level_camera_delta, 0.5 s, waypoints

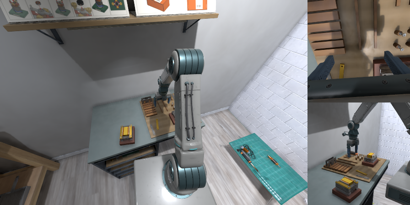R 69 634 577, 0 100 0, 95 0 30, 108. Base. Camera 748, 0 73 68, 100 0 0

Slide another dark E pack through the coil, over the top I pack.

R369517596499499500500 B500500500
